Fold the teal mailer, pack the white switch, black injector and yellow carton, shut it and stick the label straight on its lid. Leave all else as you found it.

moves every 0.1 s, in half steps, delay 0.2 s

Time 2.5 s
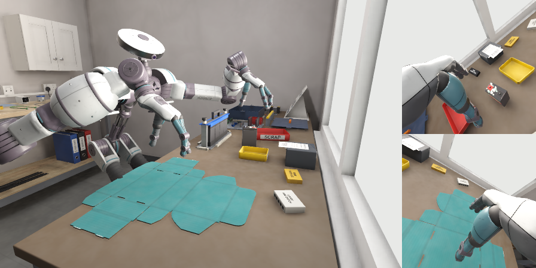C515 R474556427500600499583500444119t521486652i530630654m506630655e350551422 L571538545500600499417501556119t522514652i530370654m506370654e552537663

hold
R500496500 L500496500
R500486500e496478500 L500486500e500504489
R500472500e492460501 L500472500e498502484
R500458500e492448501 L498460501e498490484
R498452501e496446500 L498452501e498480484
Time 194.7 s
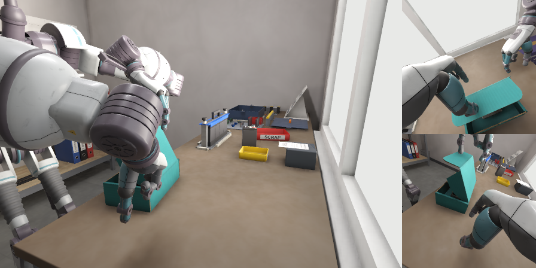C515 R464569363475597508531500595041t521516654i522600655m508554593e367491338 L459539424495598483404500527045t522487653i521397655m509446593e463515550

R521520573 L487532501515500529500
R526526597e529510525 L492528501516500532500e505500479
R529524598e532506528 L494526500516502530500
R524520598e532508528 L496516501510502520500
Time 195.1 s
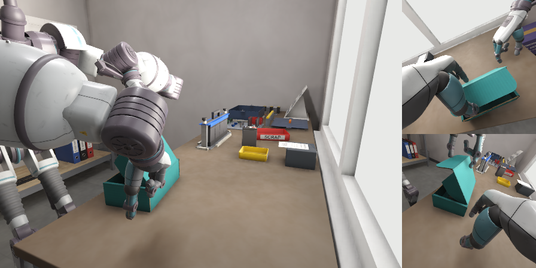C515 R467572372475596508531500595041t521516654i522600655m508554593e371493341 L454546426479598492405482526047t521488653i521396655m509446593e463517547

R520520597e530512527
R515518591e526510524 L498502501t500499500
R510514584e520508520
R502508572e511504513
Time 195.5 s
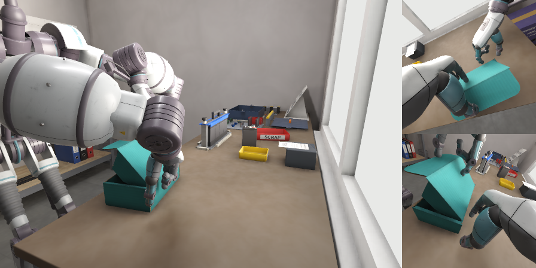C515 R472576392475596508531500595041t521516654i522600655m508554593e377494347 L453549426468595498408470526048t521489653i522396655m509446593e463517546

R492504559e506500504 Lt501498500
R492500535
hold
Rt502501500 Lt501497500
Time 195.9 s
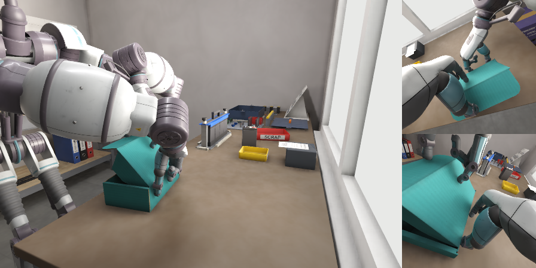C515 R473578406475597508531501595042t520515653i522600655m508554593e379494349 L453549426468595498408470526048t521489653i522396655m509446593e463517546

Ri500501500
Rt503501500 Li500501500
hold
hold
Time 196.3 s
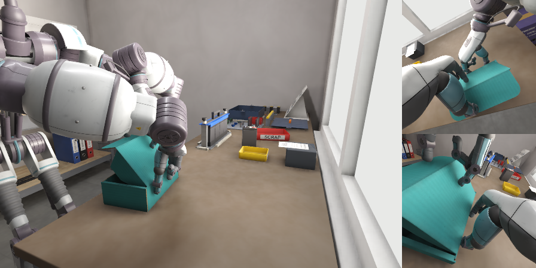C515 R472578406475597508531500595042t520515653i522601655m508554593e379494349 L453549426468595498408470526047t521488653i521396655m509446593e463517546

R497500499 L496504500498500490500
R494500496500502500500t503501500 L490510502496502478500t501497501
L488516502494502472500
R495500498 L494520502492502473500i500499500
L504526499492500479500t501500500i500498500
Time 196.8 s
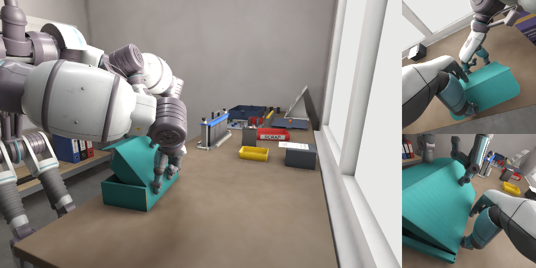C515 R472578406475597508531500595042t521515653i522601655m508554593e378494348 L452550426477597496406479527046t521488653i522397655m509446593e463518547

L514532497496500489500
L519534495498500494500t501500500
L521530494498500494500t501499500
L519530495
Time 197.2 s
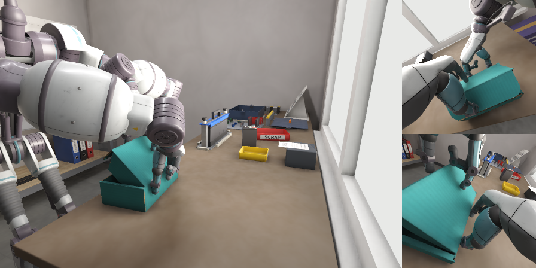C515 R471578406476597508531500595042t521515653i522601655m508554593e378494348 L453554426488599492405491528048t521490654i521395655m509446593e461520548

L519528495t500496500e497504503
Rt503501500 L512530498498500494500e495506504
L498528501497500486500t500493500e494512507
L487530505496500484500t501491500e490518508
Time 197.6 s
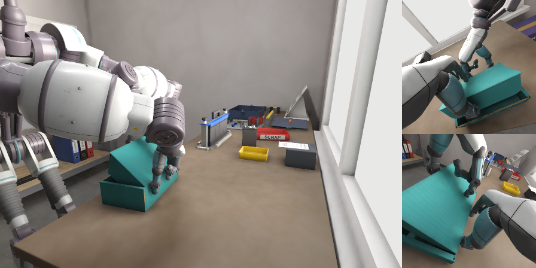C515 R471578406476597508531500595042t521515653i521601655m508554593e378494348 L457560425490599492404493529053t521494653i521395655m509446593e460522549

L482528505495498487500t501493500i500503500e491518505
L481526505499498496500t501493500i501508500m500500498
Ri500499500 L477528507501500504500m500500496
Rt502502500 L482522505503500507500t501493500
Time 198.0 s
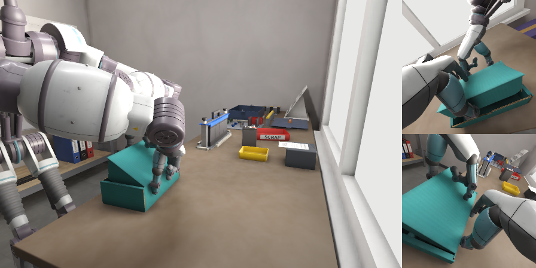C515 R471578406476597508531500595042t521515653i521601655m508554593e378494348 L456564425499599489404502528054t521494653i521393654m509446593e459524551

Lt501492501i501514501m500500496
Lt501490501m500500497
Ri501500500 L496514501i501518501m500500497
Lt501489500i501519500
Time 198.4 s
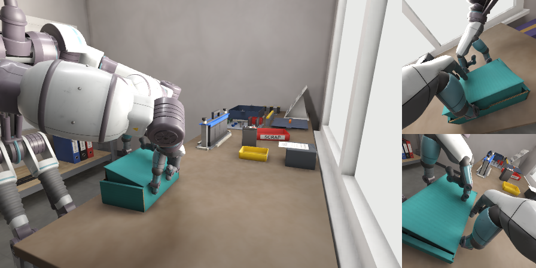C515 R471578406475597508531500595042t522515653i521600655m508554593e378494347 L453566426500599489404503528056t521493653i521387654m509446588e459526551

Rt501502499 L498512501506502515500t501488500i501520500
L499510503507504525500t501487500i502521500m500500499
L498510505510506533500t501486499i502522500m500499498
L498512505512508536500t501485499i502523500m500499497
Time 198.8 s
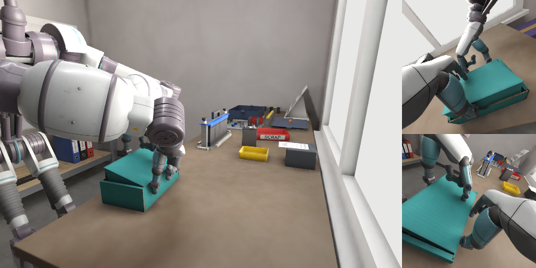C515 R471578406475597508531500595041t522516653i521600655m508554593e378494347 L453566426497599490404500529056t521493653i520387654m509446586e459525551

Rt500500501i500501500 L497520503509506531500m500500497
Rt500499501 L495532504t500489500i502520501m500500496
L495538504t500492500i502515501
Rt499499500 Lt500507500i500491500m500502510
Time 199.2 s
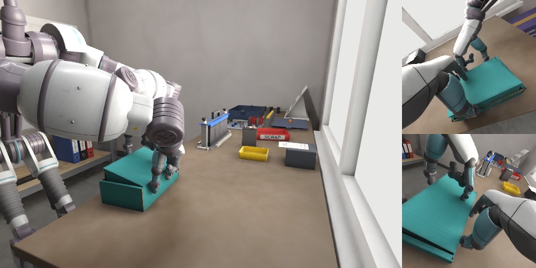C515 R471578406475597508531500595040t522517653i522601655m508554593e378495347 L452565427484599494407486533046t522487653i520396654m509445582e459524552

Lt500511500i500483500m500501512
Li500480500
Li500480500
Li500480500
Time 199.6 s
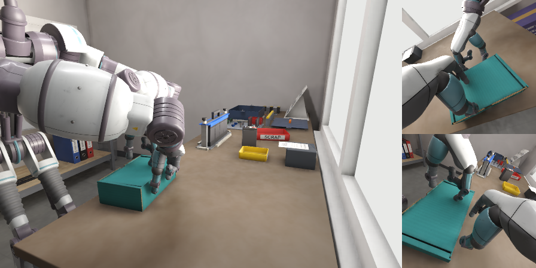C515 R471578406475597508531500595042t522516653i522601655m508554593e378494347 L452567427481598495407484533043t522488653i522403654m509447589e459524552

Li500478499
L506504498500500500500i500477499
L504506499i499480498
Ri500499500
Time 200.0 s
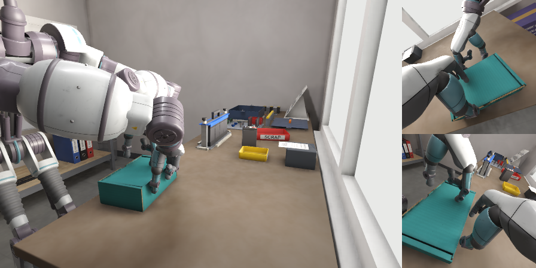C515 R471578406476597508532500595042t521515653i521601655m508554593e378494347 L451566427481598495407484533052t522493653i522394655m509446592e459524552

Li499494499
Li499497499
L503512501502500506500i499500500
R503504501 L503522501506500511500i499502500
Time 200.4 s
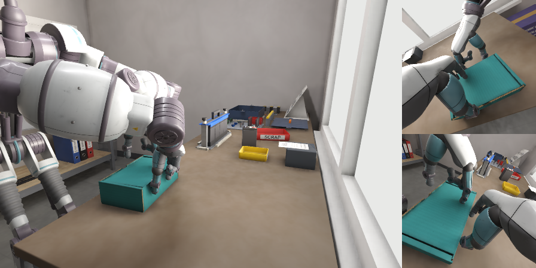C515 R471578406475597508532500595042t521515653i521601655m508554593e378494347 L452566427482598494407485533059t522493653i522381654m509446592e459524552

L501528502507500512500i499504500
L499530503i499505500
Li500507501
Ri500501500 Li500509501
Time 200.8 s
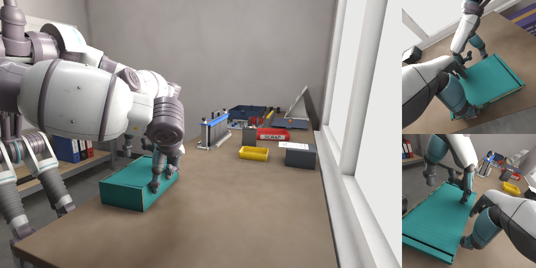C515 R471578406476597508531500595041t521515653i521600654m508554593e378494348 L452566427481598495407483533059t522493653i521382653m509446592e459524552

L497530503507498512500i500510502
L497528503i500511502
Li500512502
Li500513501
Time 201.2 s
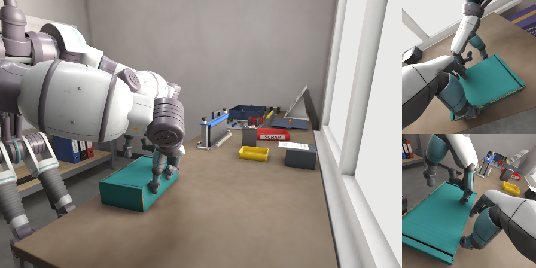C515 R471578406475597508531500595042t521515653i521601654m508554593e378495348 L452566426482598494407485533057t522493653i521384654m509446592e459524552

Li500514501
R506502498 Li500515501
Li500515501
Li500516501
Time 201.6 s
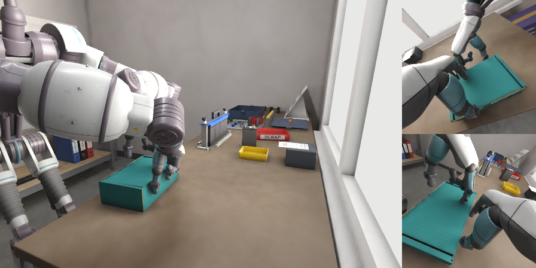C515 R471578406475597508531500595042t521515653i521601654m508554593e378495348 L453566426482598494407485533056t522493653i521386654m509446592e459524552

Li500517501
Li500518501
R504498499 L494526507508502514500t500498500i500512501
R507468485 L502494510511510511500t500495500i500509501
R509432467e493464488 L514456514514520508500t500492500i501511500
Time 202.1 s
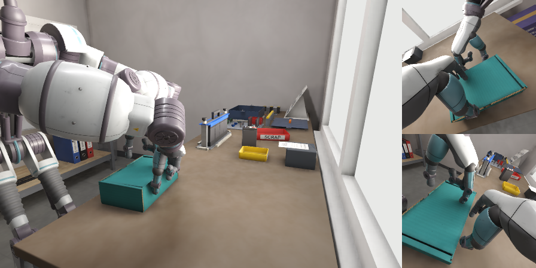C515 R472578406475597508531500595042t521515653i521601654m508554593e378495348 L453566426482598494407485534056t522493653i521387654m509446592e459524552

R502410450e483448477 L542428520513534501500t499490500i500510500
R486412446t500498500i500501500e472448470 L566420528513546495500t500489500i500509500
R466430438493502494500t500495500i500504500e450450453 L577434535514552492500t500490500i500510500
R453442432485506489500t500492500i500508500e427442438 L584440536512552491500t500491500i501510500
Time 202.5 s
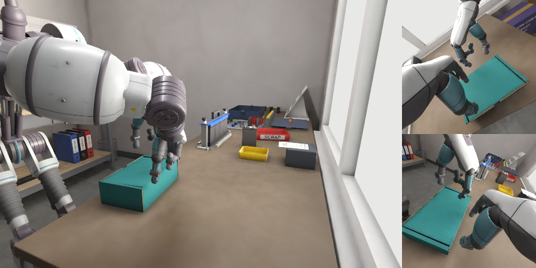C515 R471563397476597508532500595042t521515653i521601654m508554593e375486343 L460555431483598507416482552038t521482653i521401655m509446592e462515555

R438464427477508483500t500490500i500510500e407440430 L586452540511554489500t500491500i501510500
R430482428473508478500t500489500i500511500e397444432 L587460542512556487500t500491500i501505500
R426486428471508475500t500489500i500511500e390446437 L592466544517562483500t500498500i500505500
R426488428471508475500t500489500i500511500e390448446 L592478546521568481500t500497500i500504500
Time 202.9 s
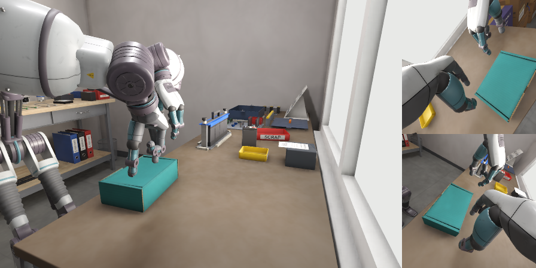C515 R462555385485599497536509593056t521506653i521611655m508554593e363477334 L476545438494598518436483575022t521472653i522412655m509446592e462506561

R426490428470508477500t500489500i500510499e391454454 L592492546523572481500
R431490430473508478500t500489499i500509498e394456463 L595498547522570479500t501488497i502511497m500500498
R453496454482506486500e429476478 L593504548522568479500t500499500i500501500m500500501
R482496481i501503499 L594502550524568478500t500496499i500504499m500499500
